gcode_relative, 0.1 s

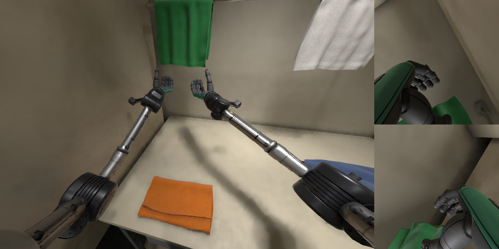R 748 34 1227, 66 23 72, 60 41 -68, 60, tips 15 9 125, 21 84 126, 4 85 125, -13 85 122, -27 87 109. L 760 243 1234, 69 9 72, -73 10 68, 61, tips 15 -9 124, 21 -85 125, 4 -85 125, -13 -85 122, -27 -87 110. Base. Head 9 29. Camera 127 16 1363, 83 13 -55, 15 -99 -1

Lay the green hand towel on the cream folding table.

T1 G91 G1 X0.0 Y0.0 Z0.0 A0.0 B0.0 C0.0 S60.6
